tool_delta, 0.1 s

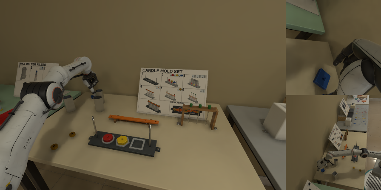R -410 440 964, 21 97 12, -50 0 87, 62, tips 21 9 177, 22 123 179, 9 62 105, -14 57 93, -31 56 84. Base. Camera 495, -1 44 90, 100 2 0

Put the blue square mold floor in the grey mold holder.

R499501500t501500500i500500500m500500500r500501500l500500499 B500500500
